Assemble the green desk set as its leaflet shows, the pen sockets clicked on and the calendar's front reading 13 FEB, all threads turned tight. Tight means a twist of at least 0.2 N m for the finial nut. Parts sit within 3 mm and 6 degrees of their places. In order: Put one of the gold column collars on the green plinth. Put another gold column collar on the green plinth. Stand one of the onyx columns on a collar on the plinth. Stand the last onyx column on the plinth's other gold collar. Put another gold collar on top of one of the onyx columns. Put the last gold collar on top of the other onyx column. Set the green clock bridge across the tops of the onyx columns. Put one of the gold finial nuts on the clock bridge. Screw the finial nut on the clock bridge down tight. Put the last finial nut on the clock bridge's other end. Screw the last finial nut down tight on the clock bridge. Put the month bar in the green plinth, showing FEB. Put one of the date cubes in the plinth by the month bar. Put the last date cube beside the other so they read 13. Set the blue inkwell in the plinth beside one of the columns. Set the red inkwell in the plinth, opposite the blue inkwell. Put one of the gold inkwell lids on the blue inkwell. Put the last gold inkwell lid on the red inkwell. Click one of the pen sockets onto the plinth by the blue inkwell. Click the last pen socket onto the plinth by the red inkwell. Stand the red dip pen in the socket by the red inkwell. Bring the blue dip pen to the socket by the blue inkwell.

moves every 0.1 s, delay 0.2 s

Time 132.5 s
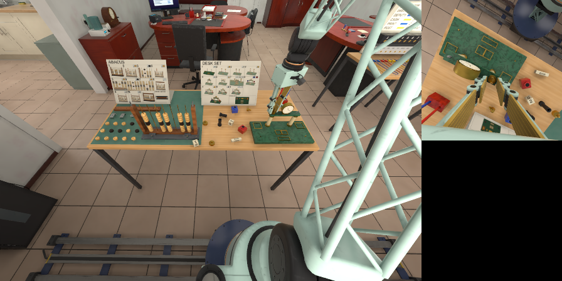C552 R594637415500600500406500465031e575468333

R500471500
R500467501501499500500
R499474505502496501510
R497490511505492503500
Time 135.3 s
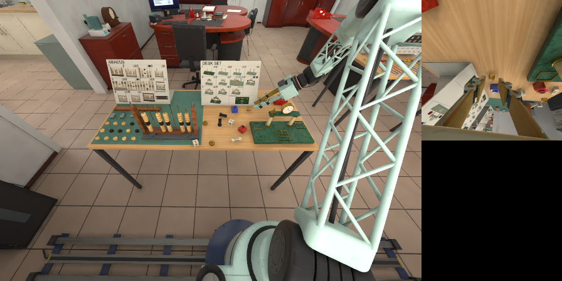C552 R584658453431571515478500402041e609512367

R481520505
R482519504
R486516503
R491510502
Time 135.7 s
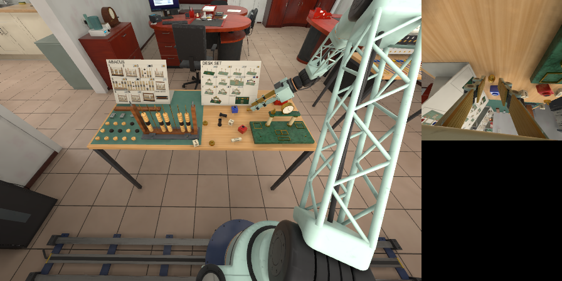C552 R578664454431571515479499402041e606516371

R496503501
hold
hold
R500500500501500500473
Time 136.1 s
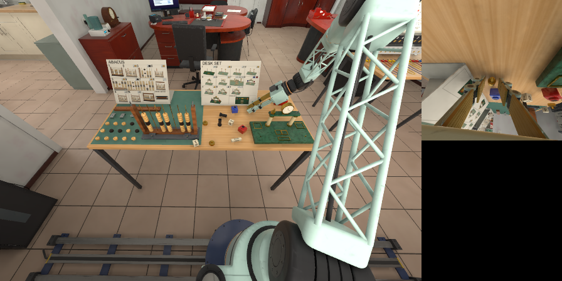C552 R575668455431571515479499402041e605517372

hold
hold
hold
hold
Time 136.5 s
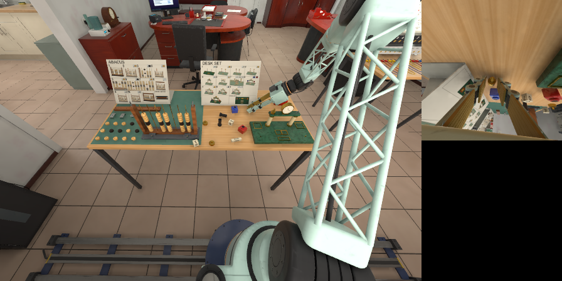C552 R575668455431570516478500402029e605517372

hold
hold
hold
R499502500499500499526
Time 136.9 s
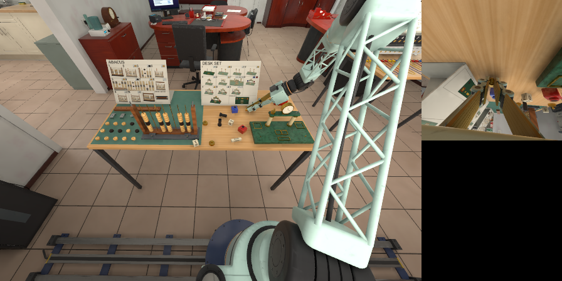C552 R575667455431570516478500402015e605517372

hold
hold
hold
hold
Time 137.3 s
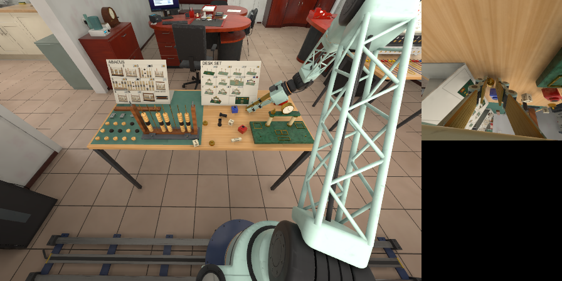C552 R574668455431571515479500402040e605517372

hold
R503497499
R508492498
R513485498500499500500
R514480498500497500500
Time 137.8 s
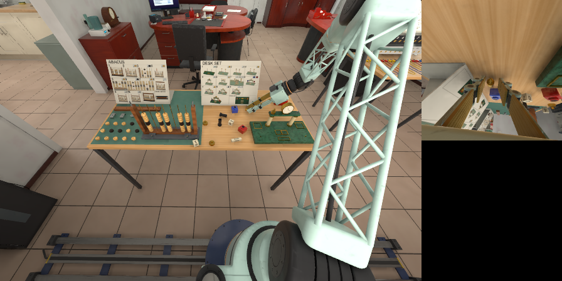C552 R576667455431571515478500402041e606516371

R512481499500495500500
R509486499500496500500
R506493499
R503496499500499501500
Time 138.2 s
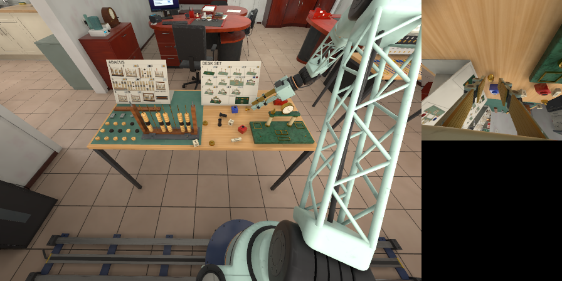C552 R581659454431571512483500401041e607513369

hold
hold
hold
R493508503500501500500
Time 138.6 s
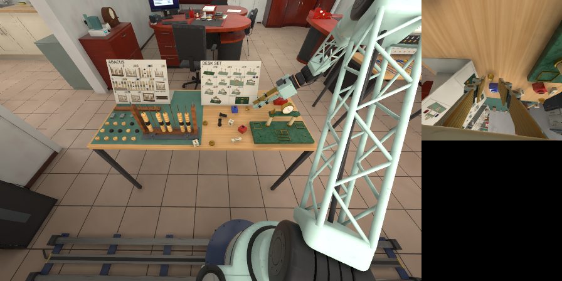C552 R582658454430571511484500401041e608513369

R486515505
R481520506500501500500
R481519504
R485515503
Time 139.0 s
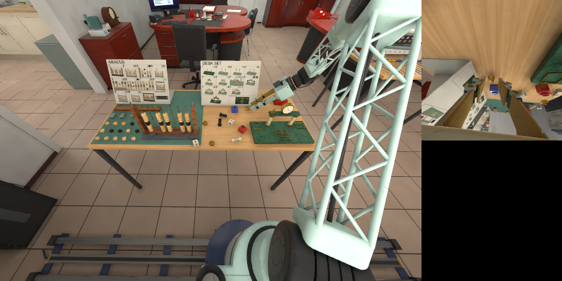C552 R578662455430571512483500401041e607515370

R490510502
R496504501
hold
hold
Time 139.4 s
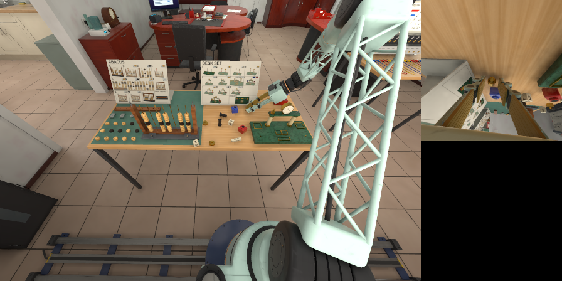C552 R572668456430571512483500401041e604519374

R500500500500500500473
hold
hold
hold
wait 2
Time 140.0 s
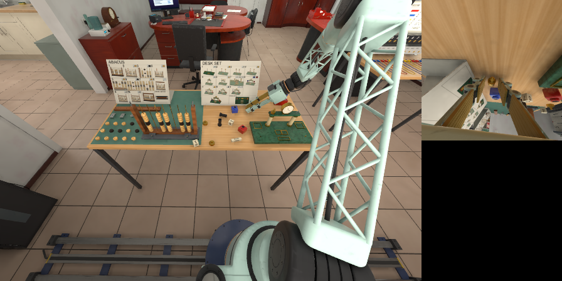C552 R572668456430571512483500401038e604519374

hold
hold
hold
hold
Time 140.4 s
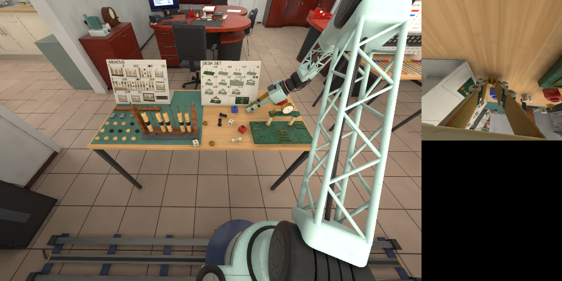C552 R572668456430571512483500401023e604519374

R500490500500499499500
R500481500500497498500
R501473499499491493500
R501472499499485489500
R503470496498481487500
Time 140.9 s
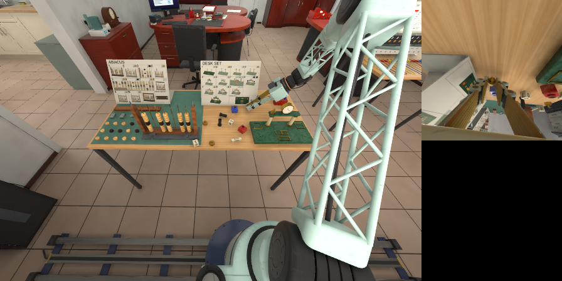C552 R573663456432572511486501401023e603516373

R506470495499480486500
R509470493501480486500
R511471492502480486500
R513472490502480486500
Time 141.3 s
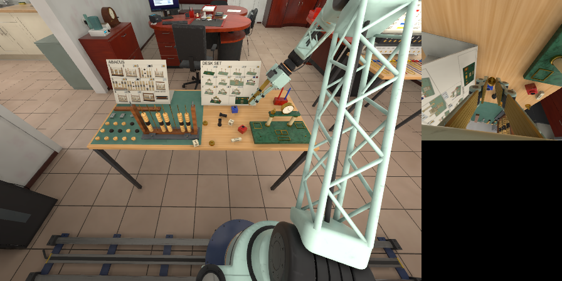C552 R575649454448585493516501401023e592506369

R516474487503480486500
R519476485504479486500
R521478484506479486500
R523480482506479486500
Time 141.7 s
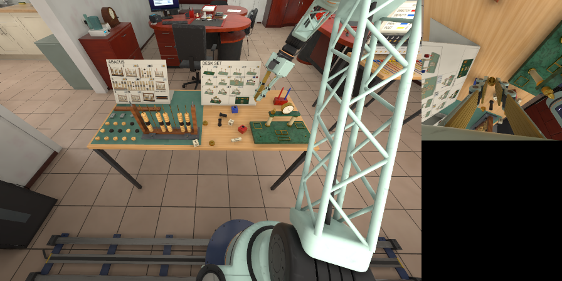C552 R582638449468594486544502410023e584496363

R524482480507478487500
R525485480509478487500
R526486480510479488500
R527485479511479488500
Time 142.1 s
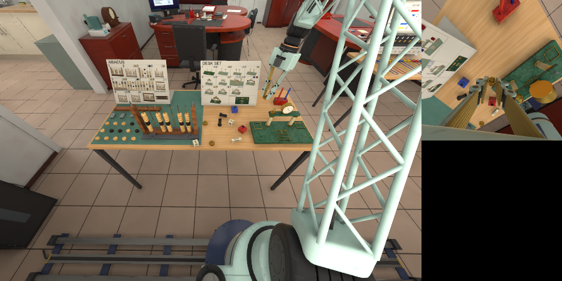C552 R591631442486599490567502425023e580486355

R527486479511479489500
R526486479512479491500
R526486480512479492500
R526486480512479493500
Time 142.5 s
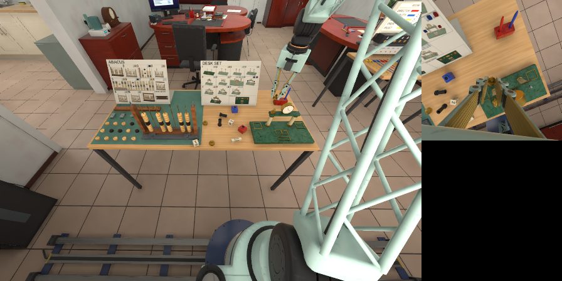C552 R603625433503600508588501453023e577469334

R523487481512481495500
R521489483511483497500
R518490485510485498500
R516492487508488499500
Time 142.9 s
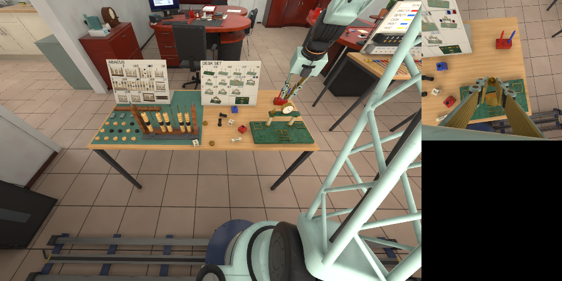C552 R612620426506596526598500478023e579462321

R514494488507489499500
R513496491506490500500
R512496491506491500500
R512497491505491500500
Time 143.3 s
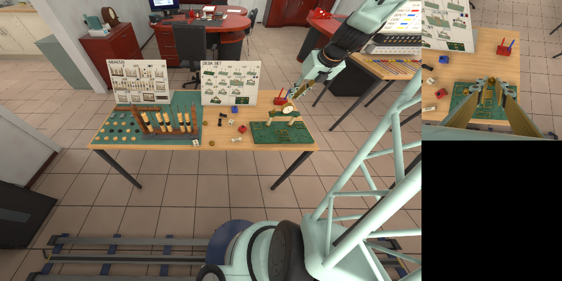C552 R619617420501592538600500496023e582457311

R512498491506491500500
R512499491506491501500
R512501490506491501500
R512503489507490501500
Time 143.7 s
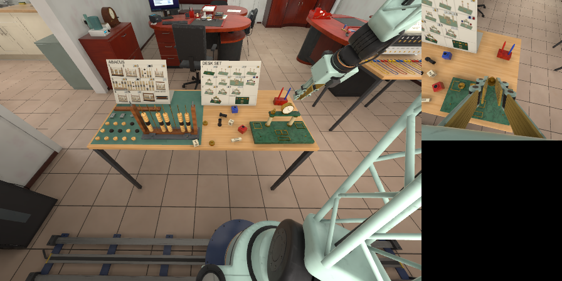C552 R624616416496589546600500509023e587456306

R513506489508488502500
R513511490509487503500
R512517492509486503500
R509522494510485504500
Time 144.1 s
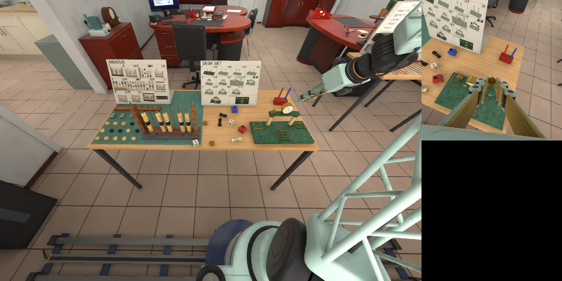C552 R630618412484582555596500527023e598458304

R506523495510485504500
R504520497508487504500
R501514499505491503500
R500507499503496502500
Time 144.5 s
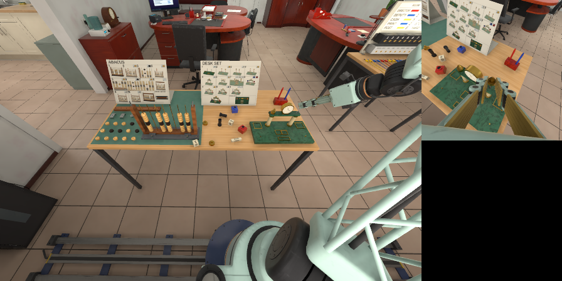C552 R632627409468573560588500547023e615467310

hold
hold
hold
hold
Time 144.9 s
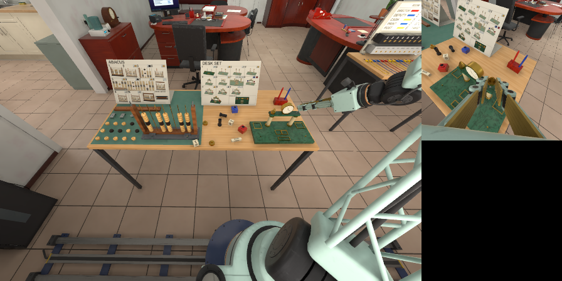C552 R633629409465571561587500550023e619470312

hold
R500505499500499500500
R500509499
R501510499
R500507499
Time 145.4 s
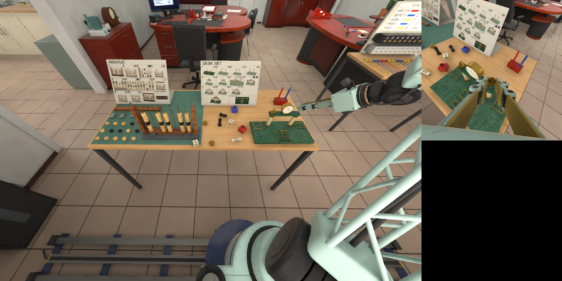C552 R632631409464571561586500551023e620471313

R500506500
R500507500
R500507500
R500507500
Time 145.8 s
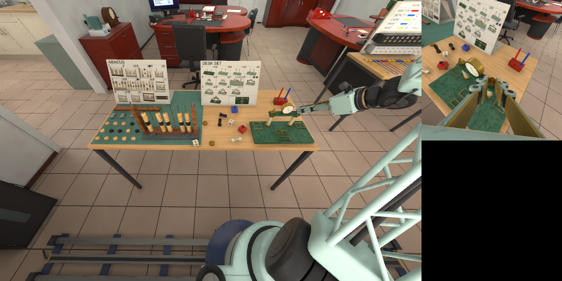C552 R633633409464571561586500551023e621472314

hold
hold
hold
R500501500500500500514
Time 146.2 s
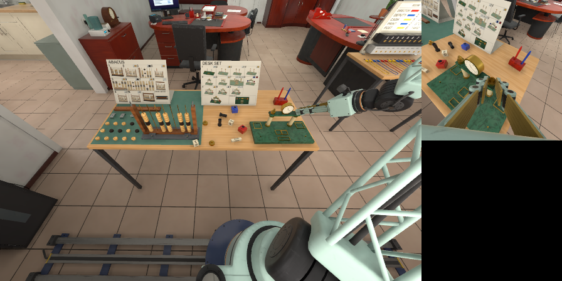C552 R633636409464570561586500551023e623474315

hold
hold
hold
hold
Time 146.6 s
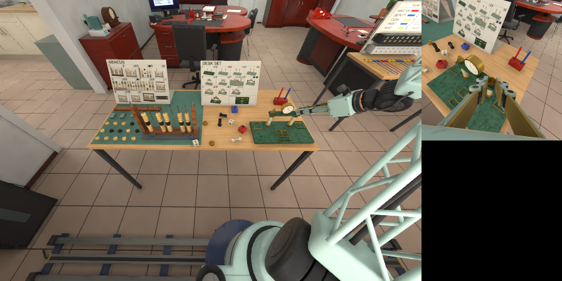C552 R633636409464570561586500551031e623474315

hold
R502496496
R506488490
R507483487498498499500
R505485491496494498500
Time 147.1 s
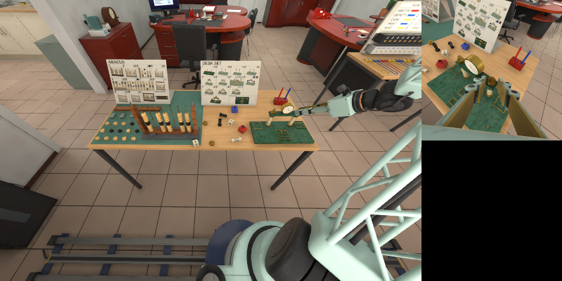C552 R633636408464571561586500551037e623473315

R502488497493489496500
R500490500491485494500
R498490503490483492500
R498491504489482490500
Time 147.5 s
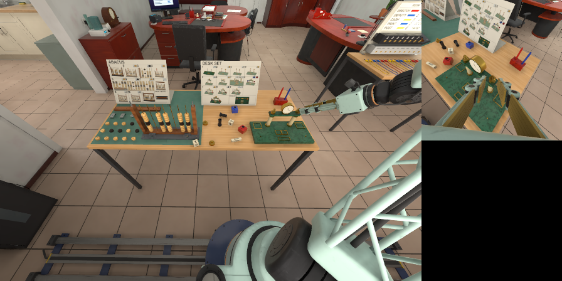C552 R635629404462574555582500557037e619469310

R497491505490482489488
R496491506491482489500
R496492507492482489500
R496493507493484489500
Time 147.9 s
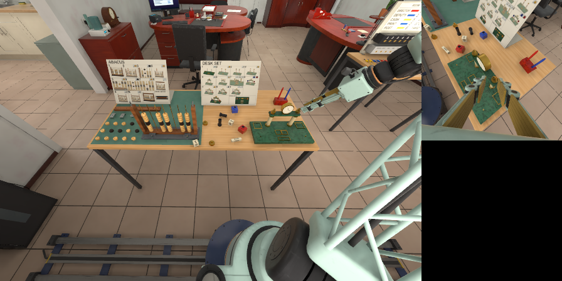C552 R634625406461586533565500576037e613468314

R497494507494485490500
R497494507495486490500
R496496508495485489500
R494497508495483487500
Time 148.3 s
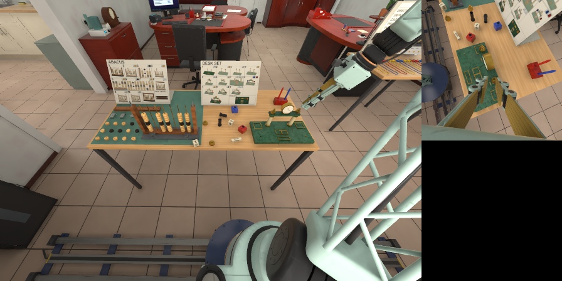C552 R633622409470594514542500591025e605469321

R495501509496481486500
R495506507497481485500
R497510505498483486500
R498513503499486489500
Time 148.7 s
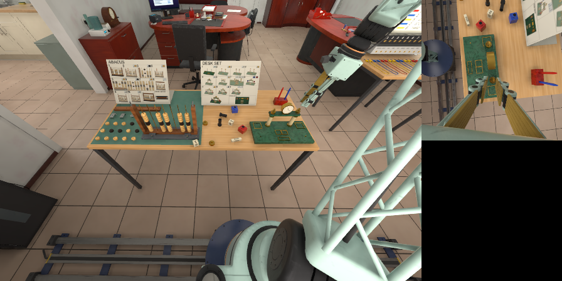C552 R631621412483599503521500598025e599469325

R500515500500491493500
R500517499500496496500
R500516500
R499515500
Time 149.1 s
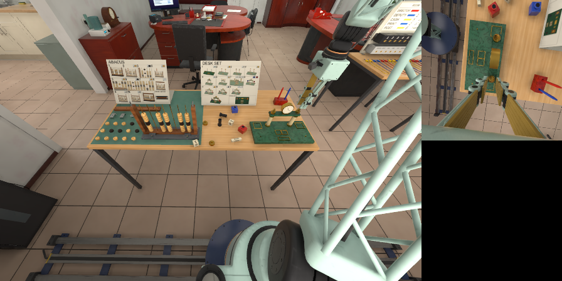C552 R630626413498600500500500600025e593469328

R500510500501491500500
R500504500501475500500
R500500500500464500500
R500499500500461500500
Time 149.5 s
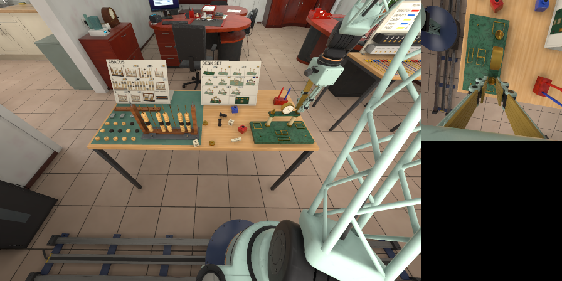C552 R630633413500600500489500599025e593471331

R500500501500461500500
R500500500500461500500
R500500500500466500500
R500500500500478500500
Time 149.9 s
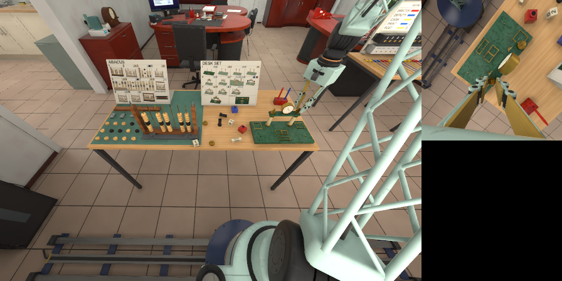C552 R630632413500600500442500582025e593471331

R500500500500489500482
R500500500500496500500
hold
hold
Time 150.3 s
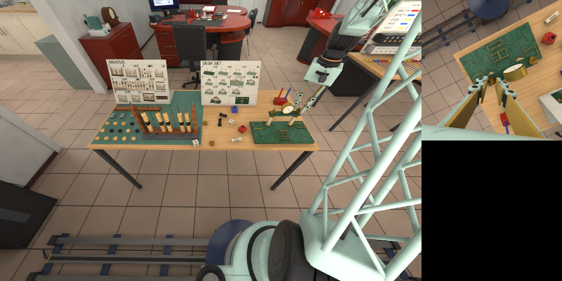C552 R630632413500600500417500556025e593471331

hold
hold
hold
hold
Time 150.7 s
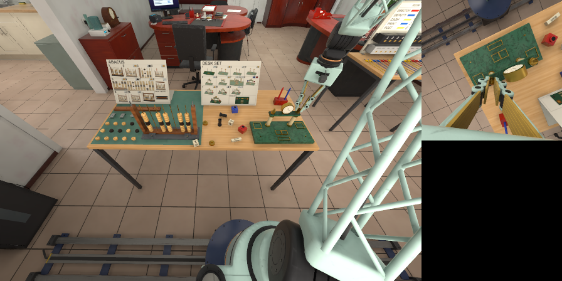C552 R630632413500600500417500555014e593471331

R500500500500517500500
R500500500500535500500
R500500500500542500500
R500500500500541500500
R500500500500541500500
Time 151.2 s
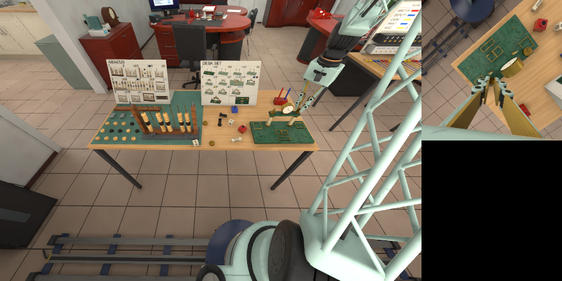C552 R630632413500600499439500579014e593471331

R500500500500541500500
R500500500500542500500
R500500500500542500500
R500500500500541500500
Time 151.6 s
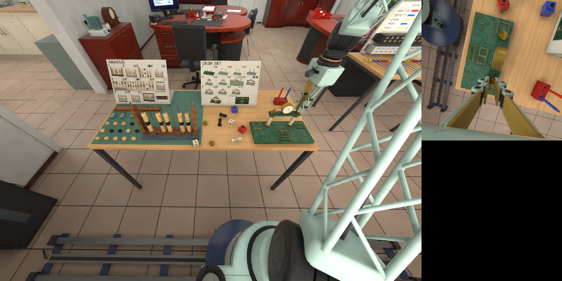C552 R630633413500600500505500600014e593471331

R500500500500541500500
R500500500500541500500
R500500500500542500500
R500500500500542500500
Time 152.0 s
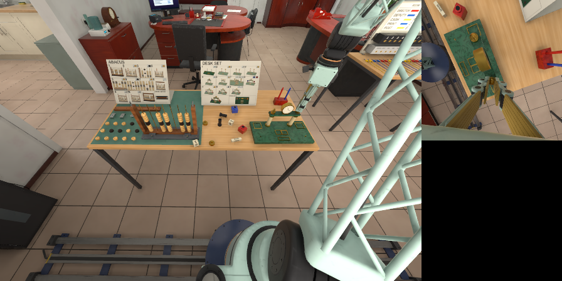C552 R630633413500600500556500583014e593471331

R500500500500541500500
R500500500500541500500
R500500500500541500500
R500500500500541500500
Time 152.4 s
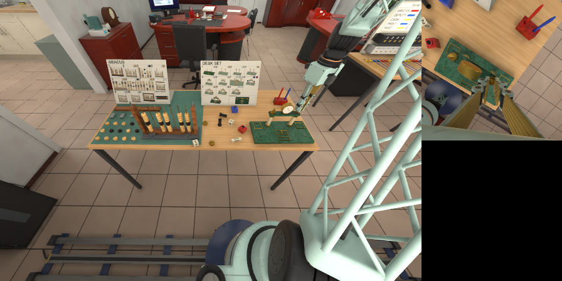C552 R630633413500600500596500528014e593471331

R500500500500541500500
R500500500500542500500
R500500500500542500500
R500500500500541500500
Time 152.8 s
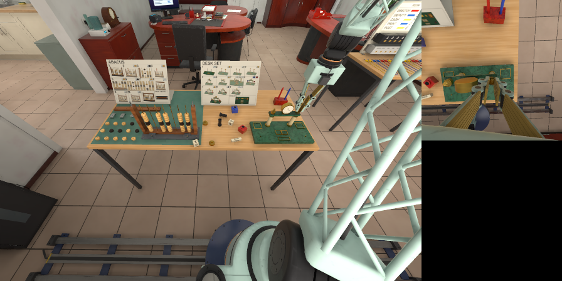C552 R630633413500600500597500474014e593471331

R500500500500541500500
R500499500500541500500
R500499500500542500500
R500499500500542500500
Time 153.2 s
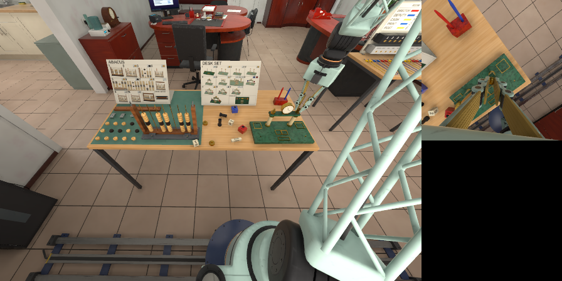C552 R630633413500600500557500418014e593471331

R500499500500541500500
R500499500500541500500
R500499500500541500500
R500499500500541500500
